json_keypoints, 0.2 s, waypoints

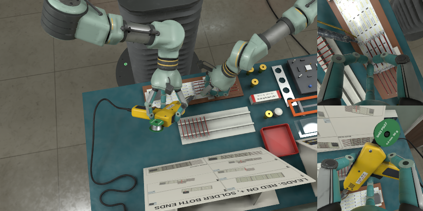R 565 -72 158, 67 -19 -72, -51 -82 -26, 63, tips 0 -42 146, 33 18 146, -34 20 146. L 458 114 27, 0 -34 -94, -100 0 0, 13, tips 0 15 133, 12 -7 132, -13 -7 132. Base. Camera 859 -129 951, -38 5 -92, 18 98 -2
{"right": {"points": [484.3, -48.9, 243.9, 586.2, -37.8, 168.9, 543.3, -105.7, 146.8], "thumb": [0.0, -41.6, 146.1], "index": [33.3, 18.5, 146.4], "middle": [-33.9, 20.0, 145.7]}, "left": {"points": [458.4, 154.7, 139.9, 441.4, 114.0, 27.0, 474.8, 113.9, 27.0], "thumb": [0.0, 14.8, 132.8], "index": [12.3, -7.1, 132.3], "middle": [-13.1, -7.4, 132.3]}, "base": [0.0, 0.0, 0.000]}

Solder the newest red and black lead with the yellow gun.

{"right": {"points": [483.4, -49.0, 243.1, 581.5, -43.8, 166.1, 546.2, -99.9, 148.0], "thumb": [1.0, -12.5, 137.0], "index": [5.1, -10.4, 129.4], "middle": [-18.0, 9.1, 139.9]}, "left": {"points": [457.9, 154.6, 139.7, 440.9, 114.0, 26.8, 474.2, 113.9, 26.8], "thumb": [0.0, 15.4, 132.8], "index": [12.2, -7.1, 132.3], "middle": [-12.5, -7.3, 133.1]}}
